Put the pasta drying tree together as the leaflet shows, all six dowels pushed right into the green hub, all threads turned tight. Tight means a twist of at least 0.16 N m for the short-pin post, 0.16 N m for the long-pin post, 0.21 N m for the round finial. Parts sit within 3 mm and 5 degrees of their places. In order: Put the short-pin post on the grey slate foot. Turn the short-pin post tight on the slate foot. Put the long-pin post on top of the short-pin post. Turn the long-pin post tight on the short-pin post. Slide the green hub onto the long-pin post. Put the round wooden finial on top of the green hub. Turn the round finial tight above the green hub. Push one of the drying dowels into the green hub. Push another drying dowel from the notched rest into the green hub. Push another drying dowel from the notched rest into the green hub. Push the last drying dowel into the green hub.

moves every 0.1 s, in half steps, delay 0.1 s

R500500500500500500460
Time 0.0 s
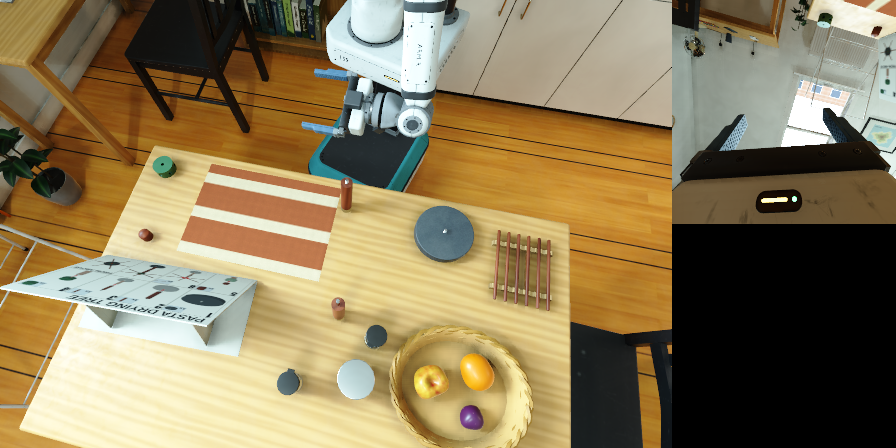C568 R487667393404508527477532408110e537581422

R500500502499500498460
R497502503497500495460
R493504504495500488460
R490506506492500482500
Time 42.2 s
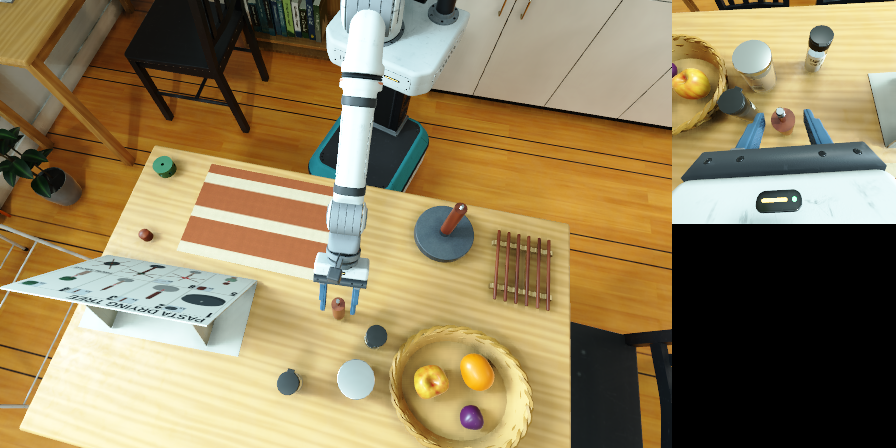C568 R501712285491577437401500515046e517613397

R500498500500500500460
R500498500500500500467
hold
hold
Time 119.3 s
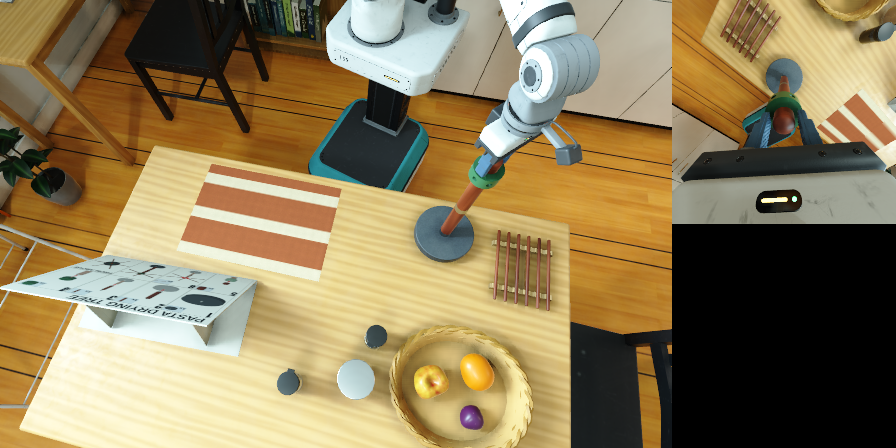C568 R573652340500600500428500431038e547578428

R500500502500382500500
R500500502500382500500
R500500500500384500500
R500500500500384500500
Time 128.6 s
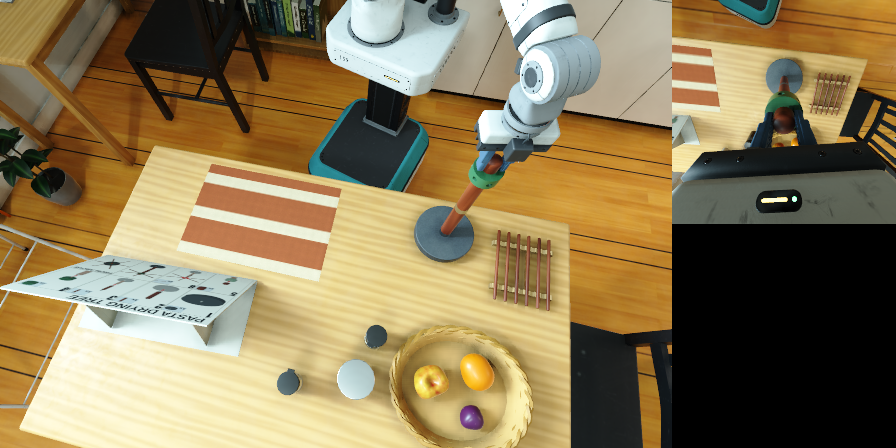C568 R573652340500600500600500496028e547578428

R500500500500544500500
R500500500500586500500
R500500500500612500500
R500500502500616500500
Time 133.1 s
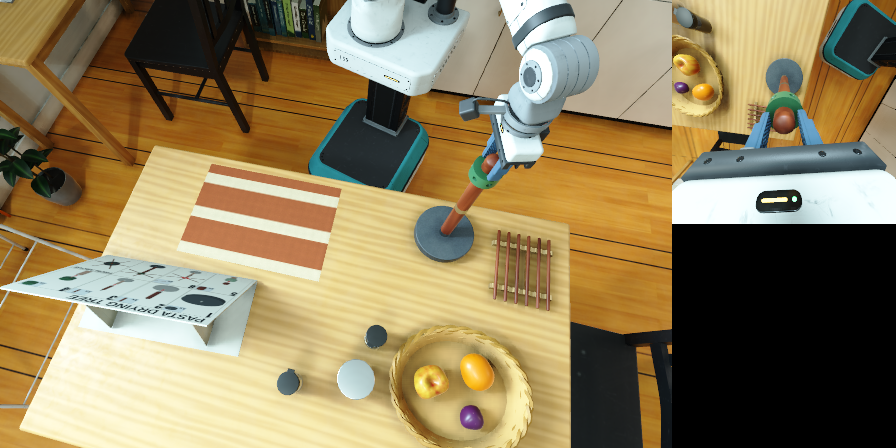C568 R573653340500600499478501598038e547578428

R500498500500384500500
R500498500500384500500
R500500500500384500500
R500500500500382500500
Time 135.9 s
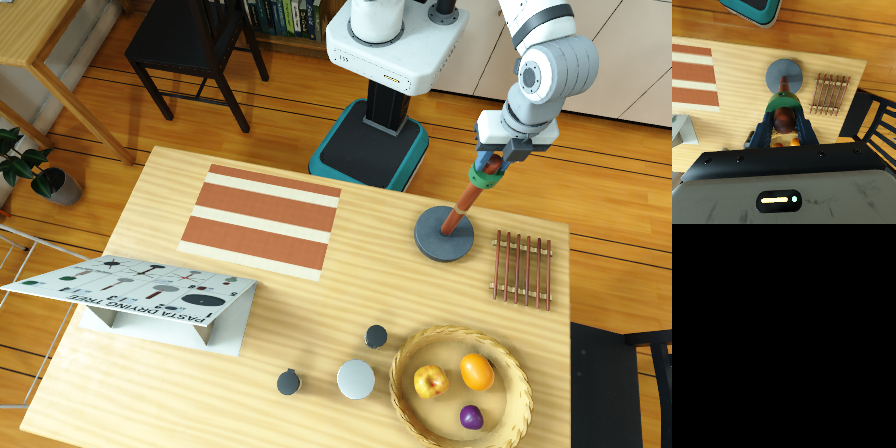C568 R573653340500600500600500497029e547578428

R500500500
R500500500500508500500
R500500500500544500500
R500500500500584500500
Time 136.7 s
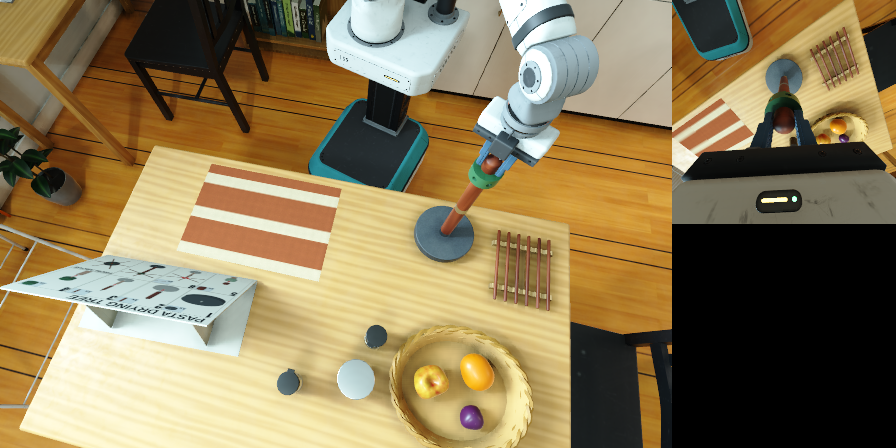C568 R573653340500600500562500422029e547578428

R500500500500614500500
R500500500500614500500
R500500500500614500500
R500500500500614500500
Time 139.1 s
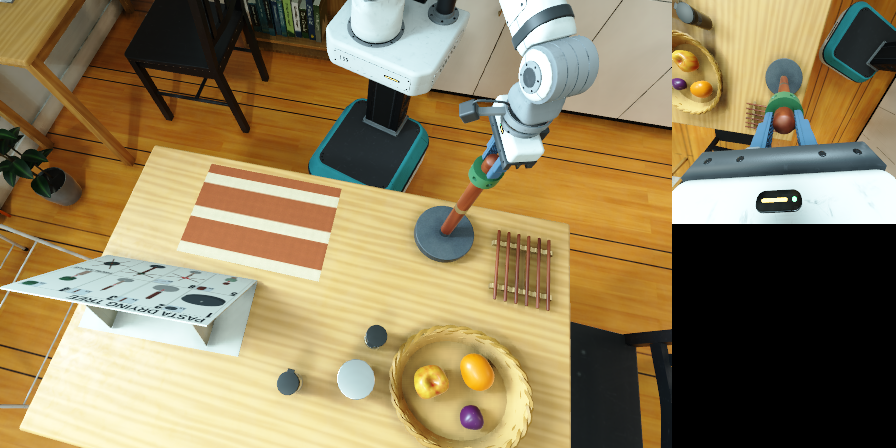C568 R573653340500600499495501600029e547578428

R500500500500512500500
R500500500500524500500
R500500500500532500500
R500500500500530500500
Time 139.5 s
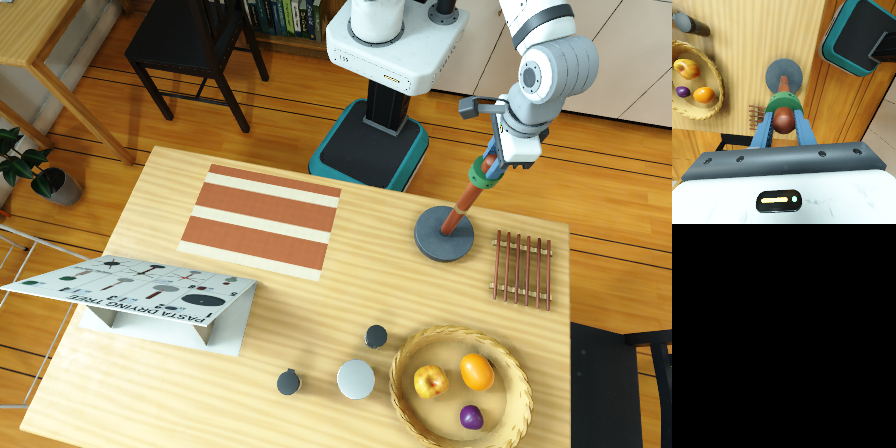C568 R573653340500600499507501600029e547578428

R500500500500522500500
hold
hold
hold
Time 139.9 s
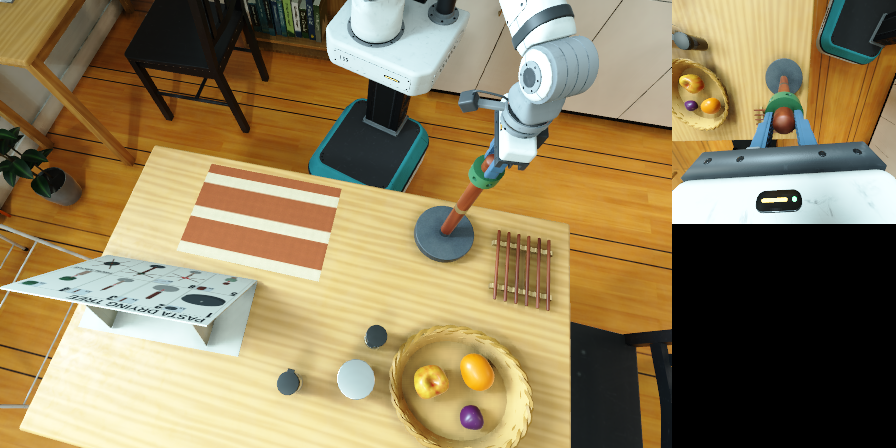C568 R573653340500600500517500599028e547578428

R500500500500516500500
R500500500500530500500
R500500500500526500500
hold
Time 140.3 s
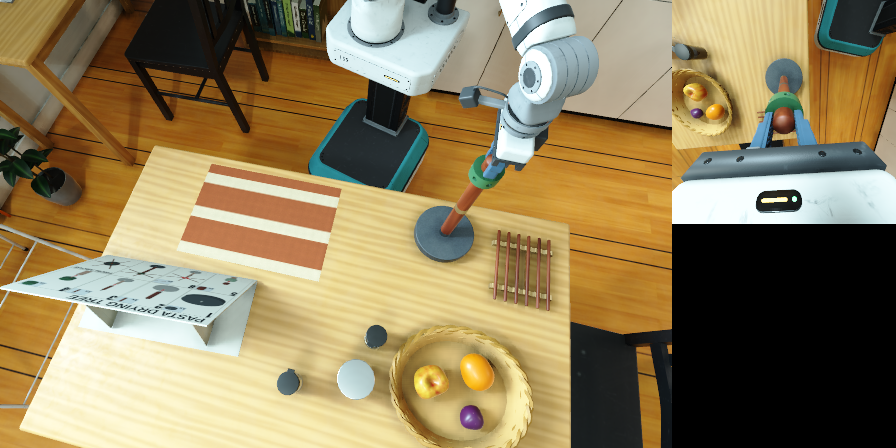C568 R573653340500600500530500596028e547578428

hold
R500500500500512500500
R500500500500522500500
R500500500500518500500
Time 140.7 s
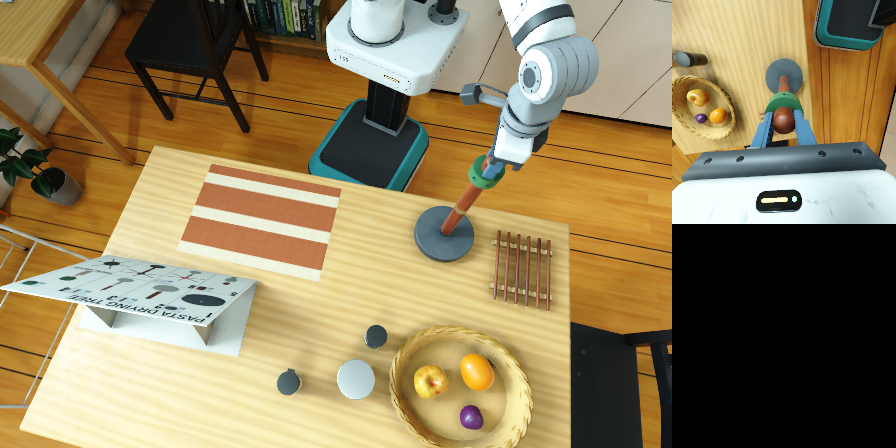C568 R573653340500600500536500593028e547578428

hold
R500500500500504500500
hold
hold
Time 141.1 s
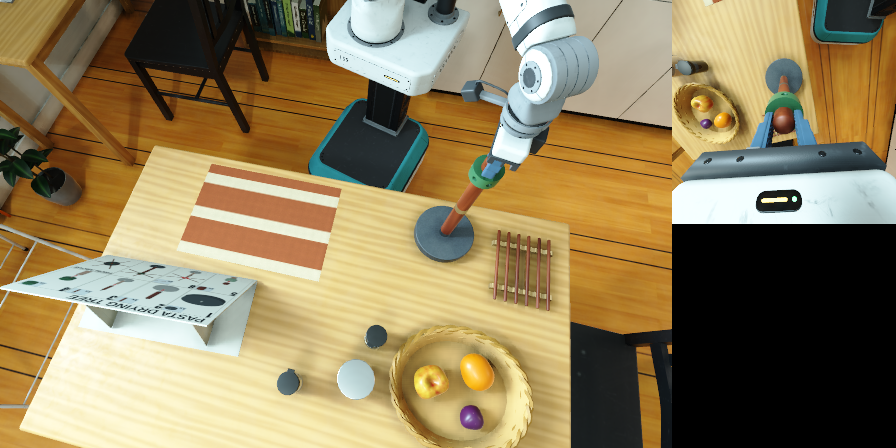C568 R573653340500600500540500592028e547578428

hold
R500500500500510500500
R500500500500516500500
R500500500500514500500
hold
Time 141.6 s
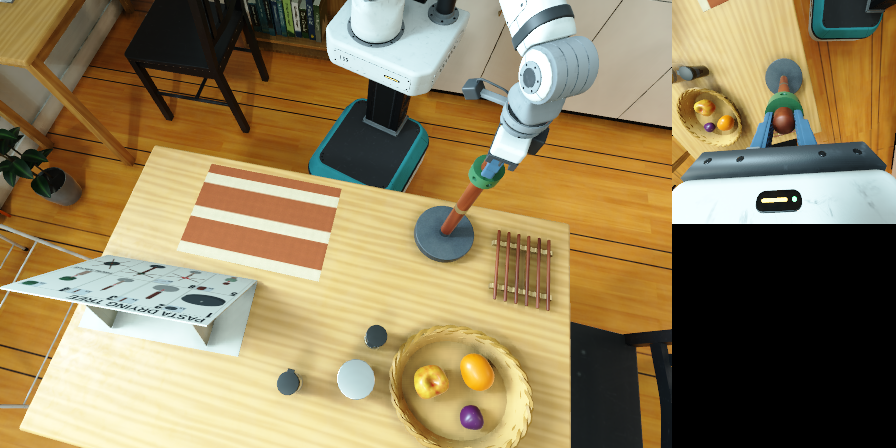C568 R573653340500600500546500589028e547578428

hold
R500500500500508500500
R500500500500512500500
R500500500500510500500
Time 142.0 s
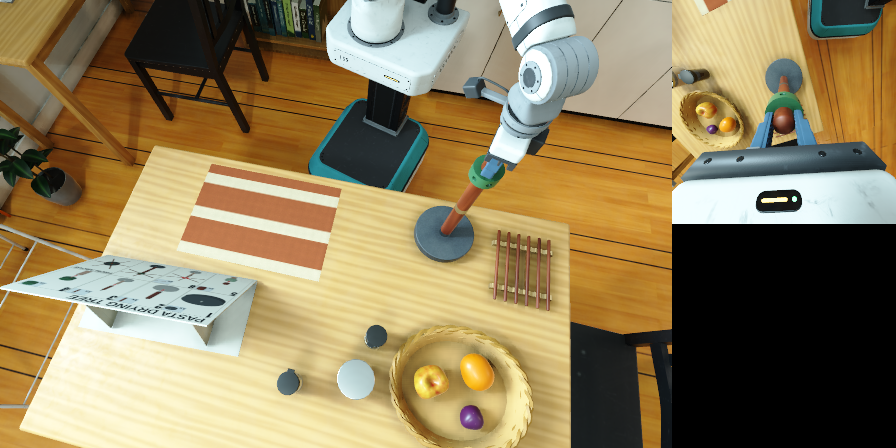C568 R573653340500600500550500587028e547578428

hold
hold
R500500500500502500524
hold
hold
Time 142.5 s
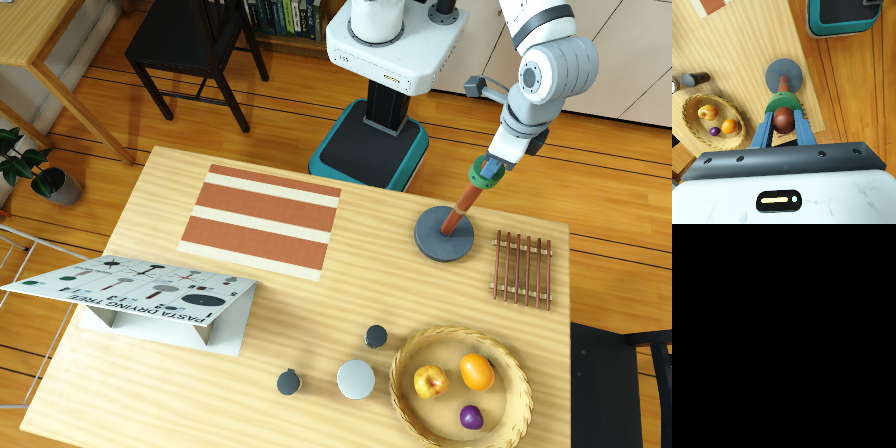C568 R573653340500600500551500586029e547578428

hold
hold
hold
hold
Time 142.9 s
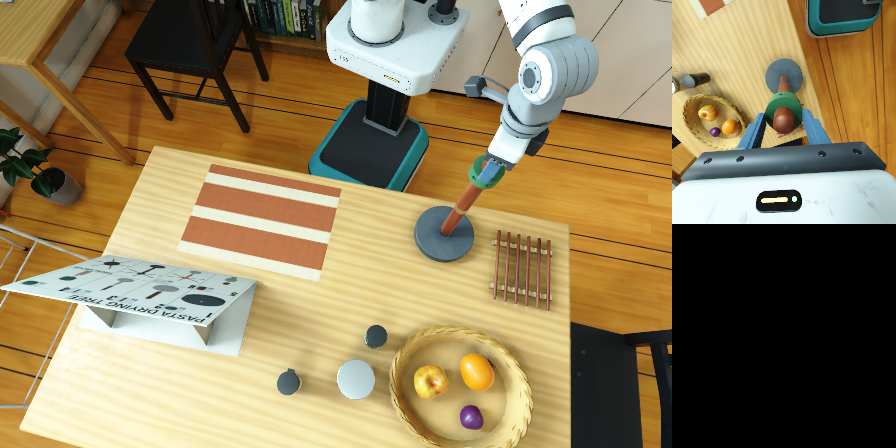C568 R573653340500600500551500586052e547578428

hold
R500490500
R502476500
R504456501498496500500
R507446504498490500482
R515456508494478499500
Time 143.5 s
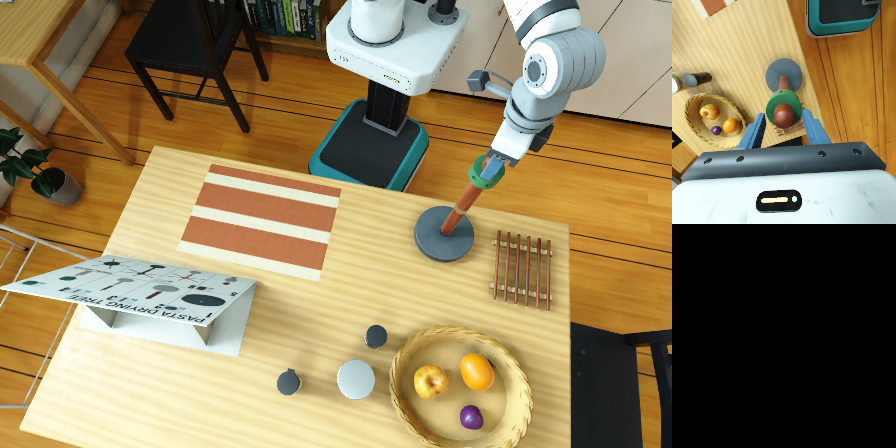C568 R573647340500600499550501587052e547577429

R521480514492468498500
R525498515490462498500
R525504515490460499500
R525508515490460499500
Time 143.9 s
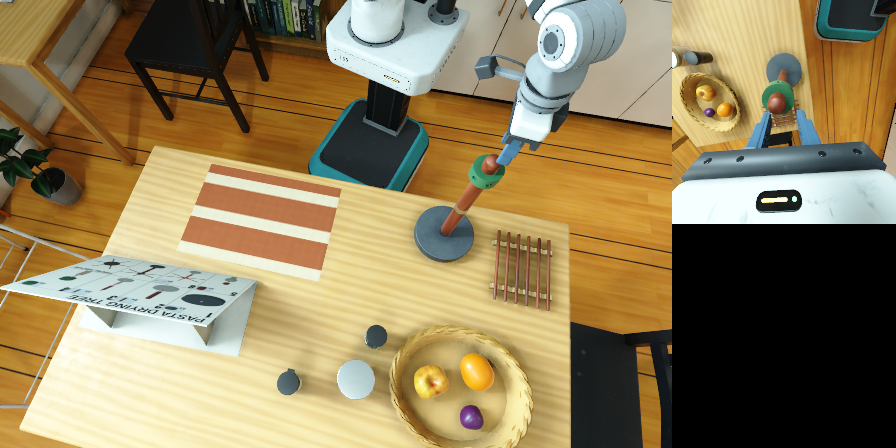C568 R577643342502600494530505595034e547574434

R525510517490460499500
R522508518488460499500
R522508518488460499500
R524508518487462501500
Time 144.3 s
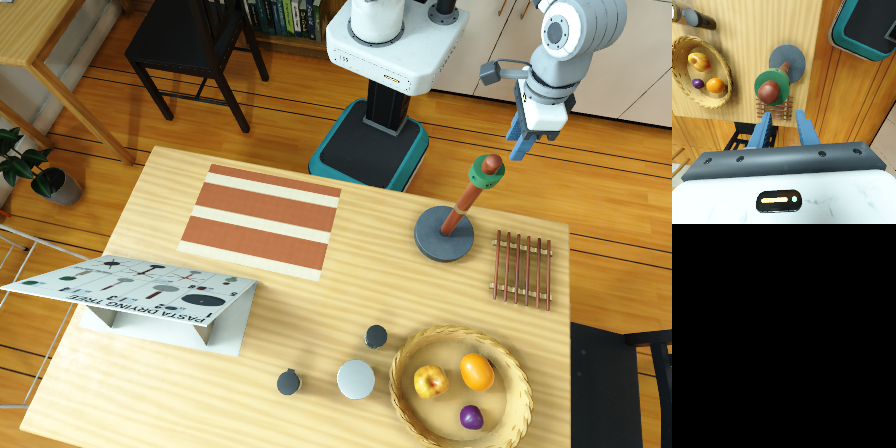C568 R582645345505599487502513599034e547571440

R524510518489462501500
R522510520489462501500
R521510522489460501500
R521510522489460503500
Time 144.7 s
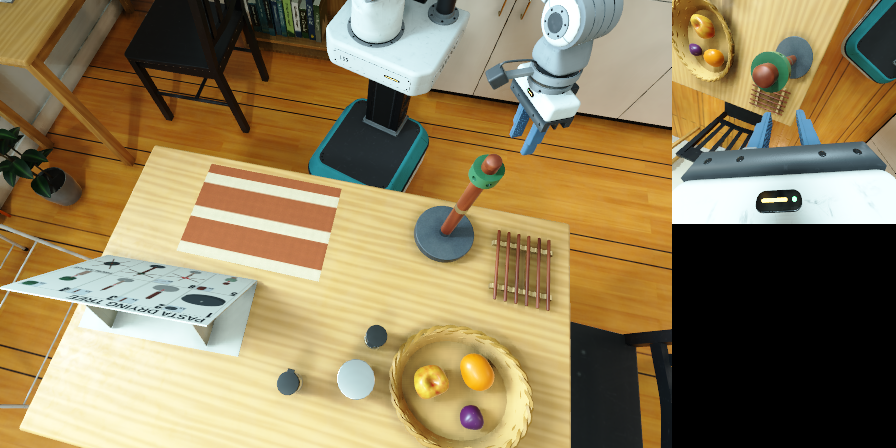C568 R587647349508598481476521595034e547568445

R521512522489462503500
R521514524487462503500
R518516525487462503500
R518516525488460505500
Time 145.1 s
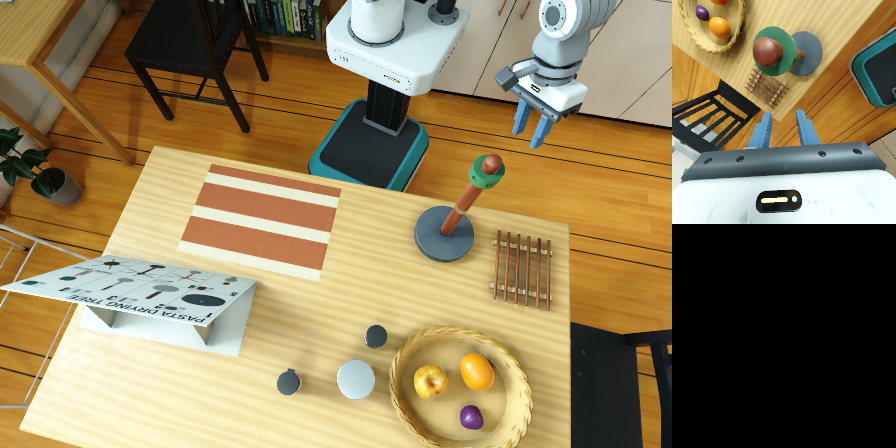C568 R591650354512596475451528583034e547566450

R518516525488460505500
R518518525488462505500
R515518529488462507500
R515518529488462507500
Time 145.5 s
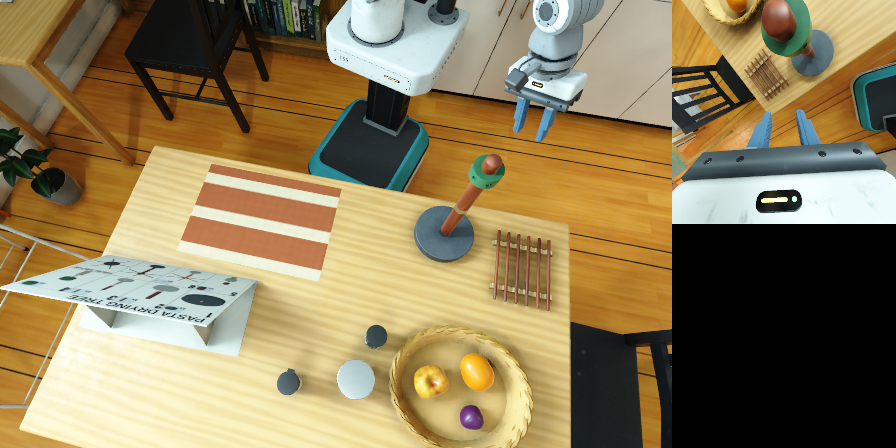C568 R595653359515594471430531564034e546565454

R517520529488462507500
R515520529486462507500
R513520530486462507500
R513522532488462507500
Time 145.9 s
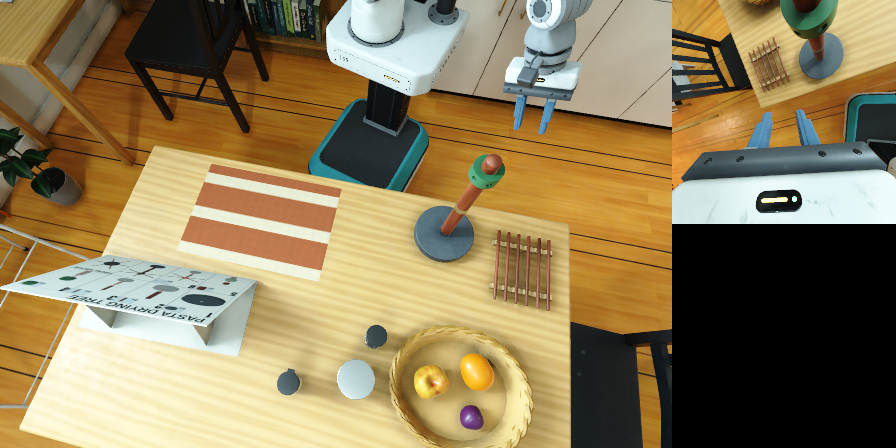C568 R598657365518592466414532540034e546563458

R510522533488462507500
R510522533487462509500
R510522533485462509500
R510522535485464509500
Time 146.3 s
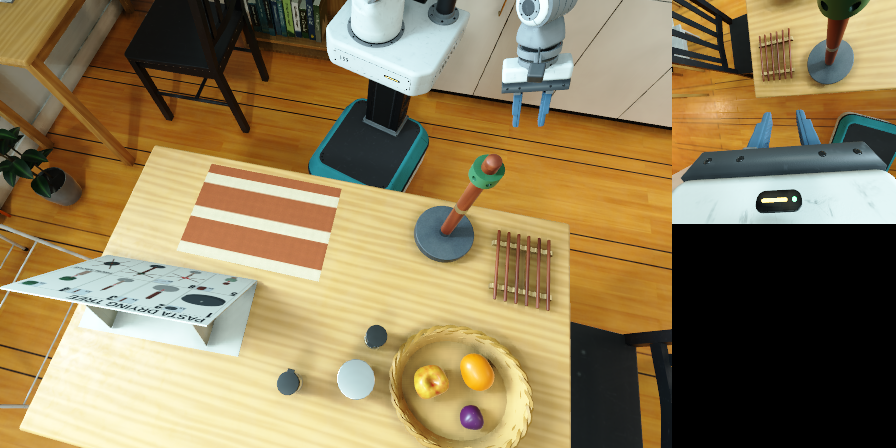C568 R600662371522590464405529513034e545562462

R508522535485464509500
R507520537485464509500
R507522537485462511500
R505520536485464511500
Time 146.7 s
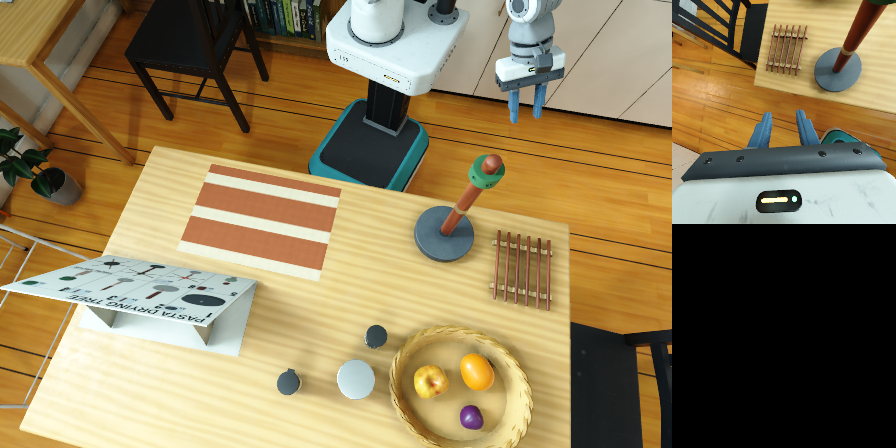C568 R602666378526588460404523486034e544561465

R503520538485464511500
R503520538485464511500
R501522537485464511500
R501518535487468509500
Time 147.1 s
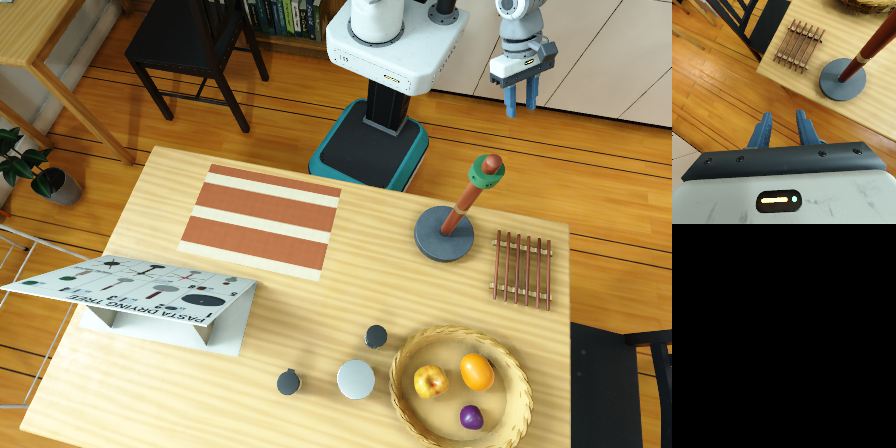C568 R603670386530586458409512460034e543561468

R500516533488470507500
R499514529490476508500
R498512522490480506500
R500506515493488504500
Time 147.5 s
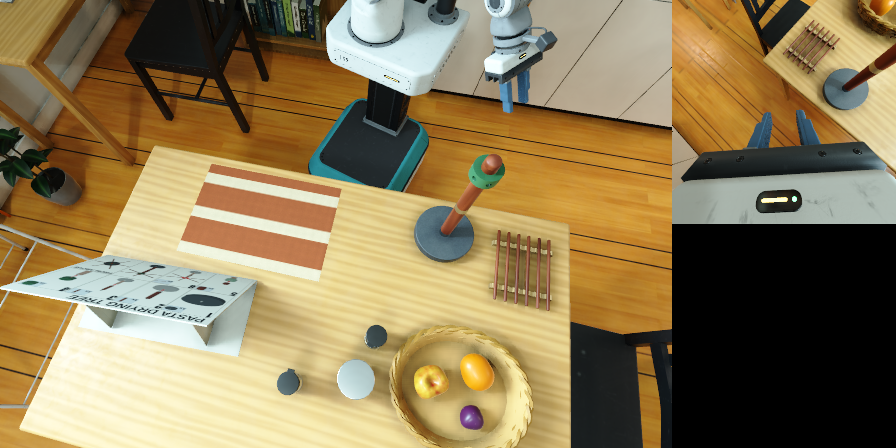C568 R603674392533584457418503443034e542560470

R499504510495492503500
hold
hold
hold
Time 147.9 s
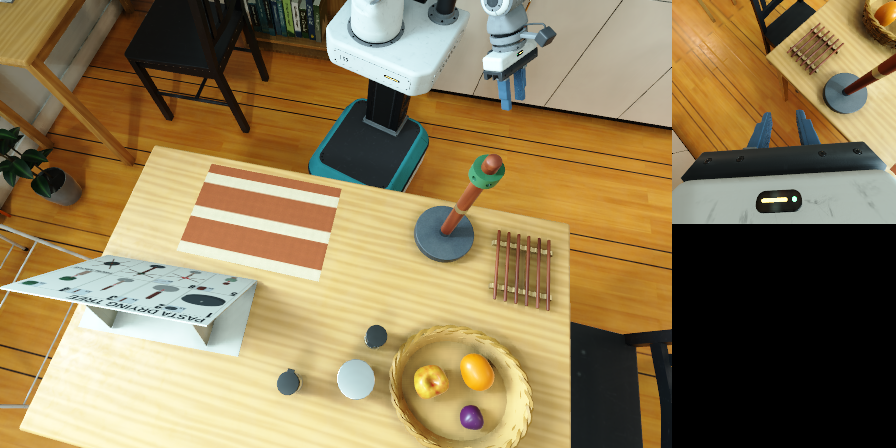C568 R603675394534583456421500438034e542560471

hold
B500500496
B500500489
B500500479
B500500467
R498500500 B500500455
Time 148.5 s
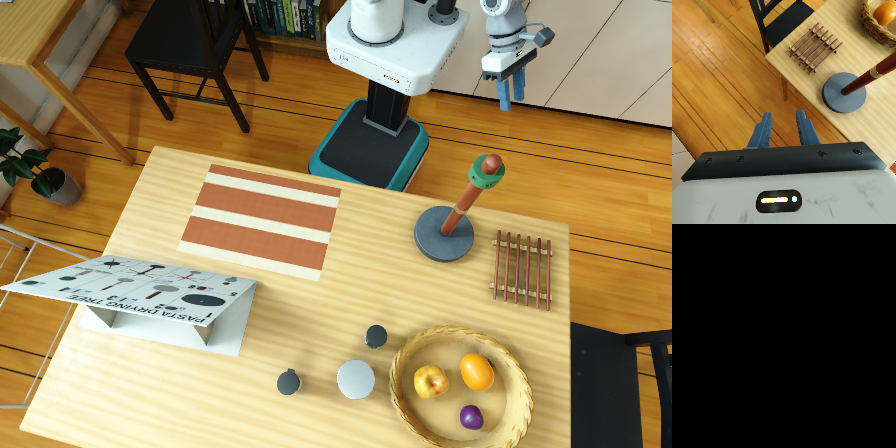C568 R601674392533583456420500440034e541560471

B499500444
R498500500 B499501434
B499500423
R499500498 B499501412
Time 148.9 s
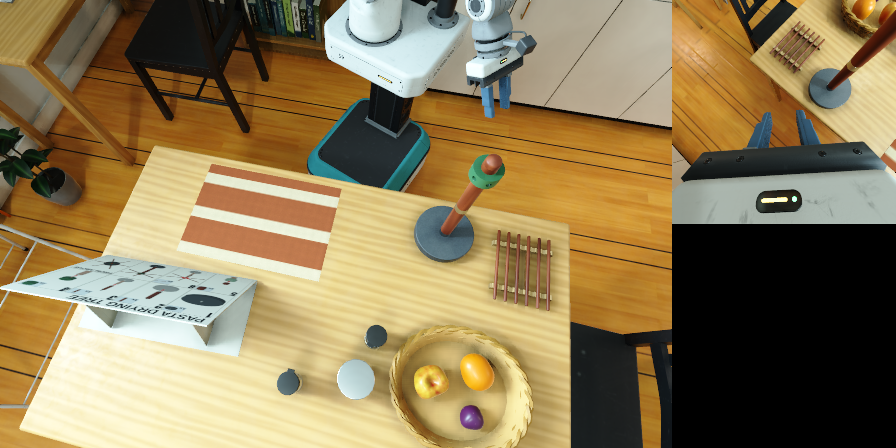C568 R589674387528583453414500448034e537560471

B499501403
R500500500 B499502395
B499501390
B498503385
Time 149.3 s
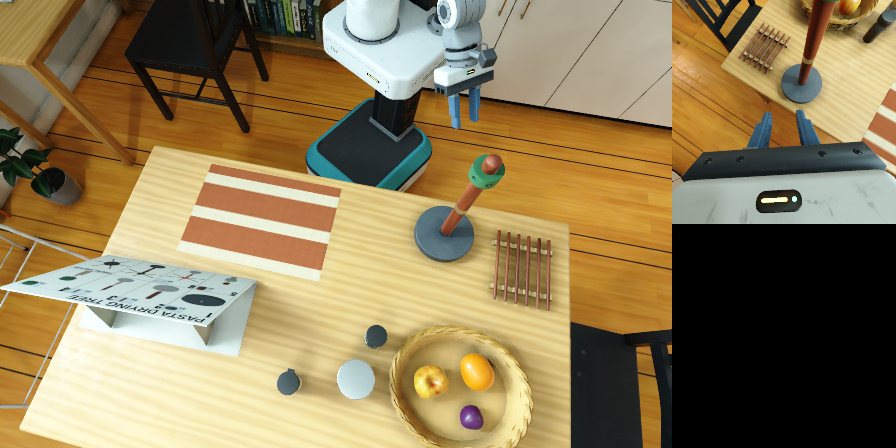C568 R566675379519583448406500465034e531560471

R502500499 B498503383
B501499383
R489498501500502498500 B502501379
B500505379
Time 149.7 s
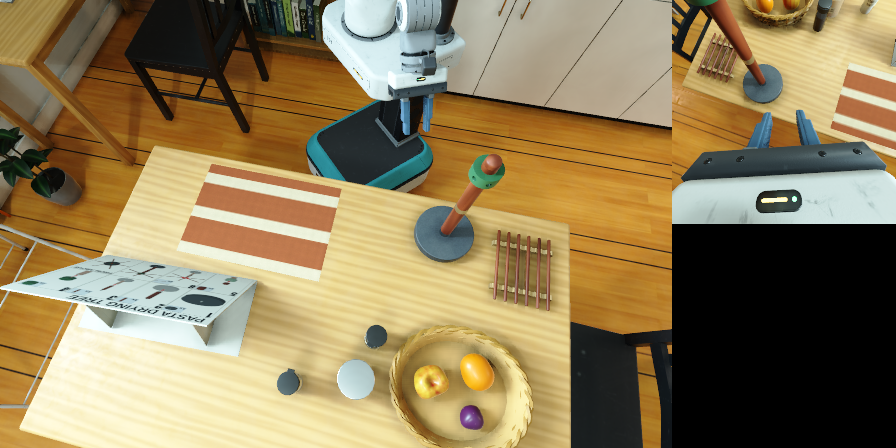C568 R536674376506583445401500489034e526560474

B502501382
B503499382
B499504385
B500503388
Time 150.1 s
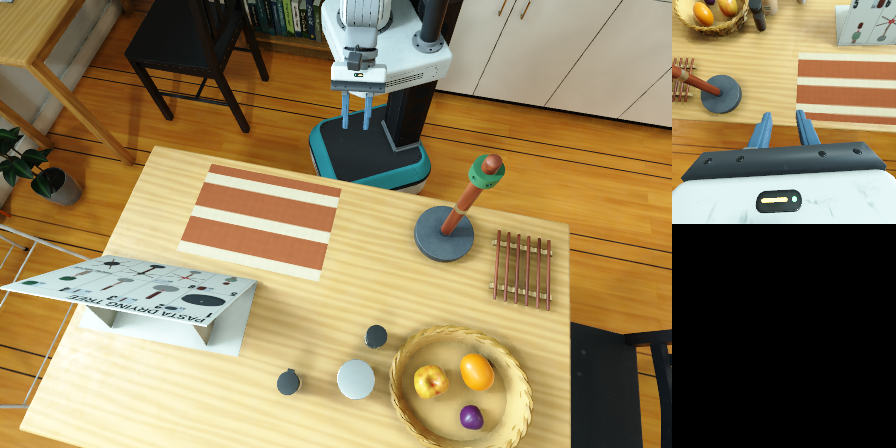C568 R503674381492583445401501517034e520560477

B502497399
B500501402
B498503408
B502497422
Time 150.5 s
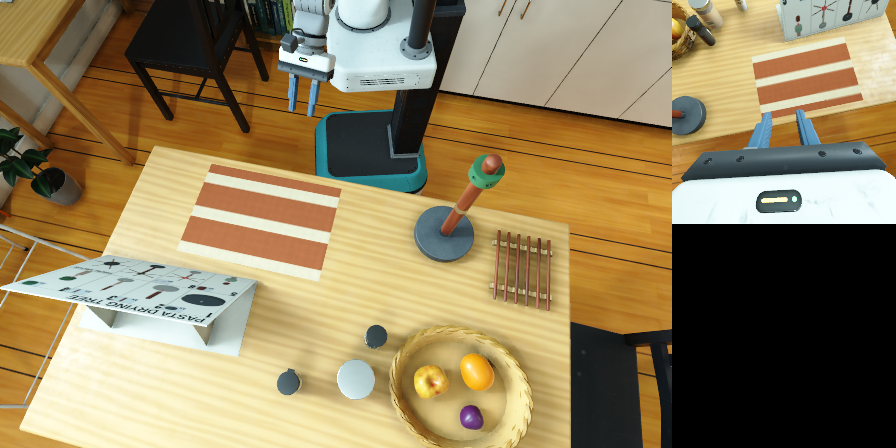C568 R479674390479584449408500539034e516560481

R491496512 B501498423
B500501428
B502498438
R497500505 B502497444
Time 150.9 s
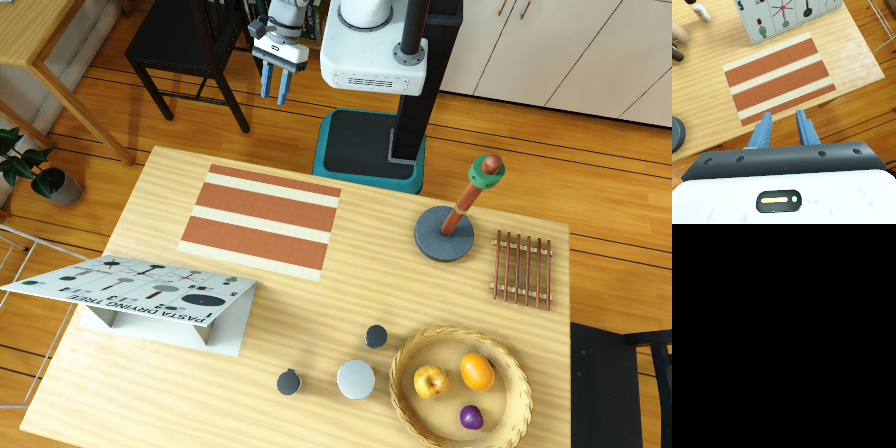C568 R463675400471584454415500553034e513560485

B501499453
R506502491502498500500 B500499462
B500498473
R499498506
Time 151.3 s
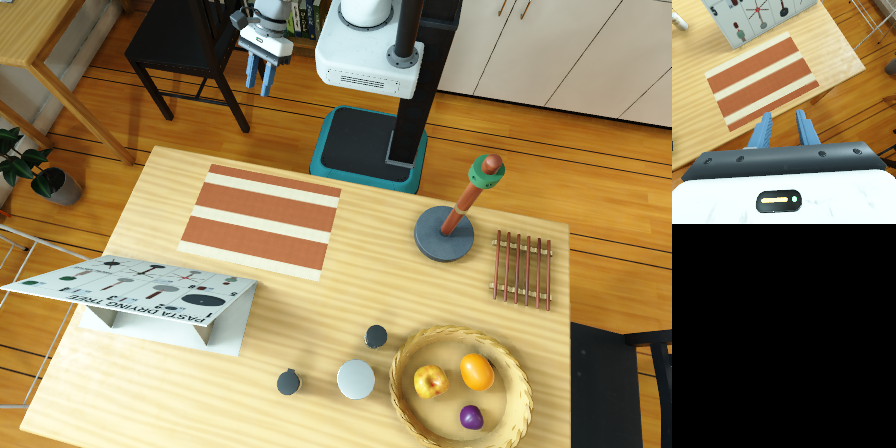C568 R454675408468584456420500560034e512560487

B497498488
R501500496 B492498494
B486498498
B480498500
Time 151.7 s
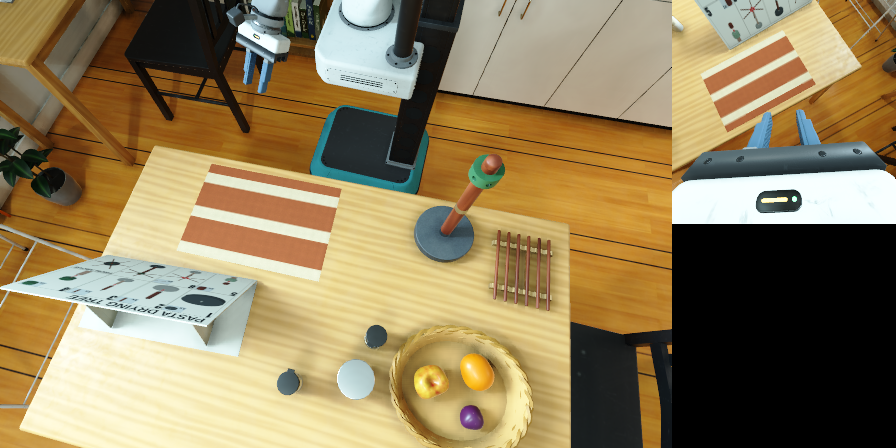C568 R455674408467584456421500561034e515560486

R502500499 B475498503
B469498507
B464498509
B458498510
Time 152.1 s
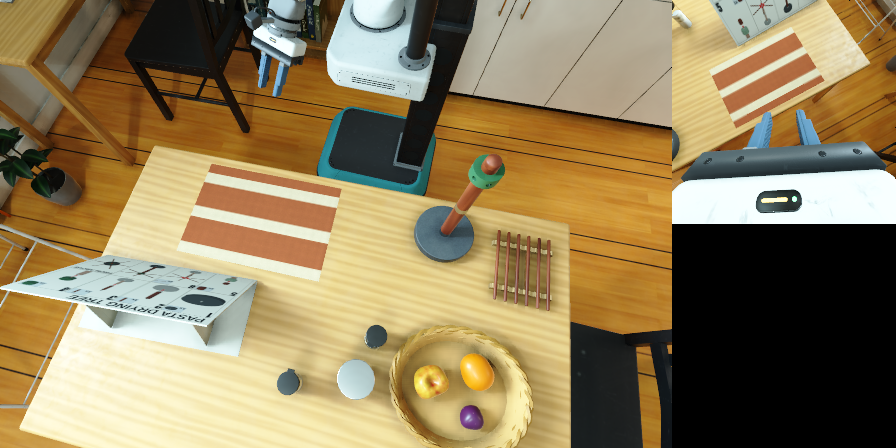C568 R467674404468584456420500560034e527560483

B454498511
B451498512
B448499512
B445499513
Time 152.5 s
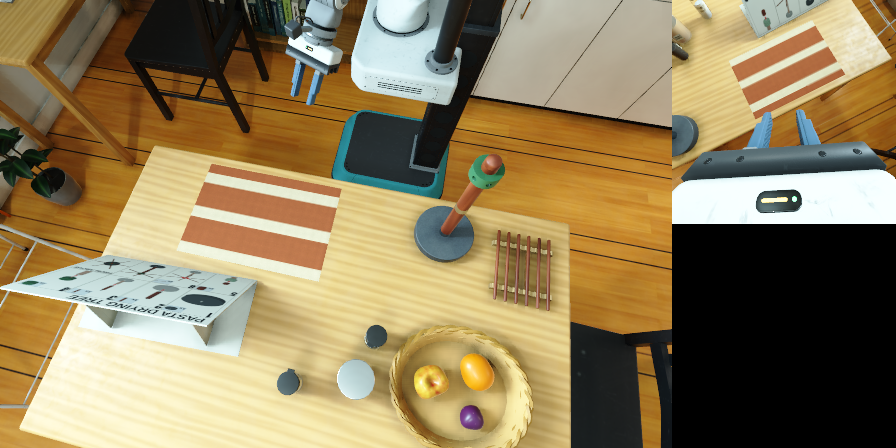C568 R488674397469584455418500557034e546560477

B442498515
B440498516
B439498516
B439499515
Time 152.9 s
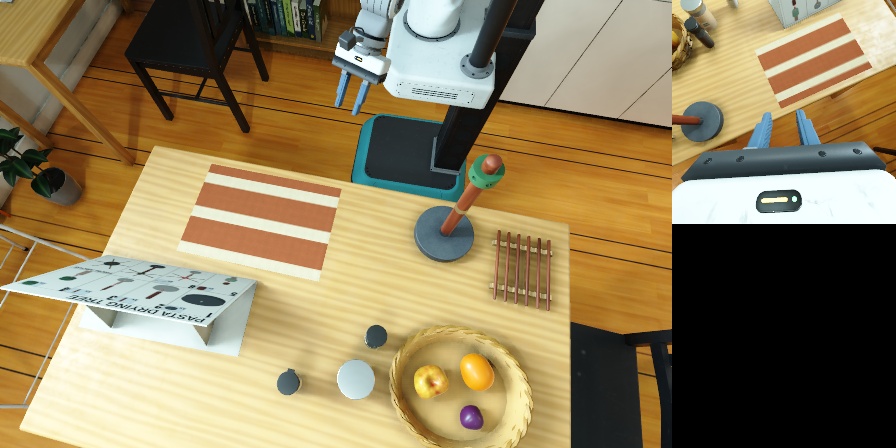C568 R514674389471584454416500554034e570560472

B439498516
B440498516
B441498515
B443498513
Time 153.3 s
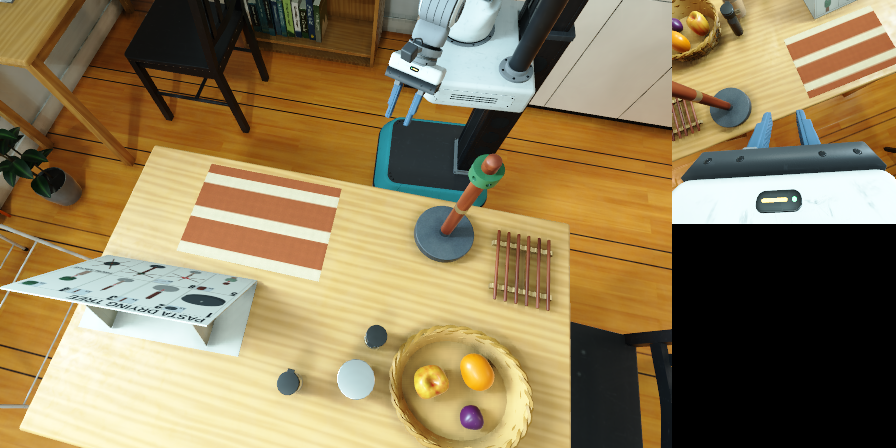C568 R543674381473584453413500550034e594560466

B445498512
B449498511
B453498511
B457498509
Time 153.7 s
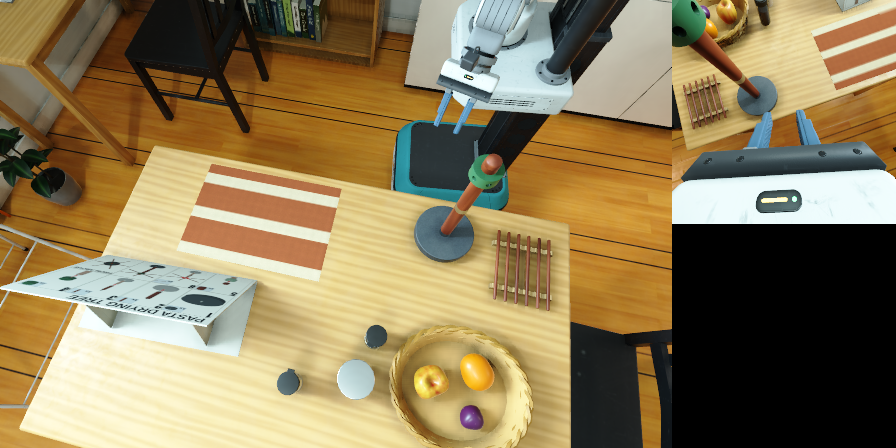C568 R568674376475584452411500546034e615560463

B460498507
B466498506
B471498504
B476498503
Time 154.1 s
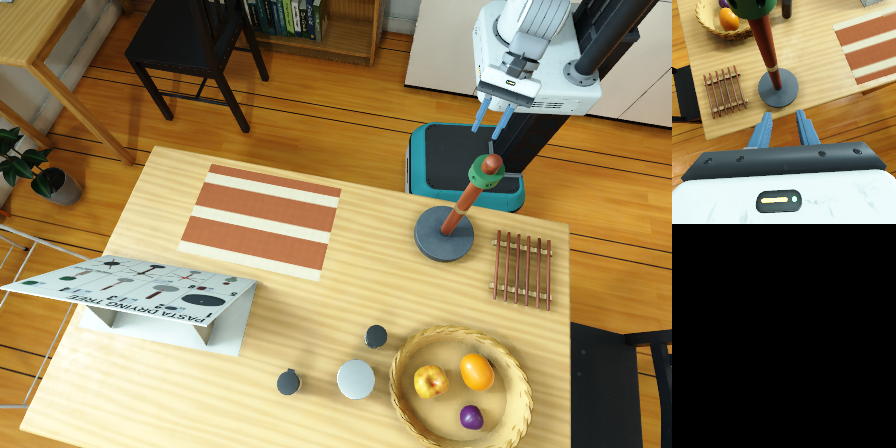C568 R586674372476584451410500544034e630560461

B482497501
B488497501
B494497500
hold
